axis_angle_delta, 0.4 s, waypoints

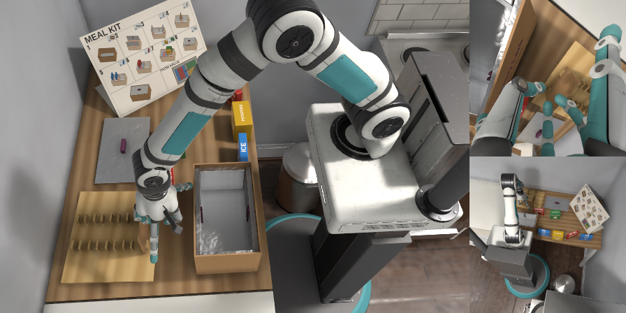R 558 94 163, 5 -1 -100, 92 -39 5, 25, tips 0 -19 145, 109 -35 133, 12 17 146, -12 18 145, -111 -36 130. Base. Camera 420 544 1112, -6 -56 -83, -100 6 3

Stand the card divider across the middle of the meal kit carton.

position: 5.3 -2.5 -0.9; rotation: -0.10 -0.32 0.94 21.5; gripper: 2.8; thumb: 0.0 -0.3 0.1; index: 0.5 -0.1 -0.4; middle: 0.1 0.2 0.0; ring: -0.1 0.0 0.1; little: 0.0 0.0 0.0
base: 0.0 0.0 0.0
